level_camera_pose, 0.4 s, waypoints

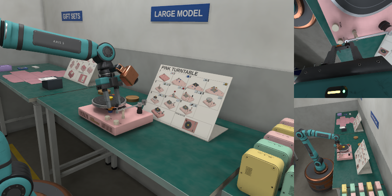R -137 326 923, 22 95 -23, 71 0 71, 43. Base. Camera 460, 1 30 95, 100 -3 0
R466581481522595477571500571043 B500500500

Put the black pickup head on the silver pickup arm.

R466586480522595478570501571033
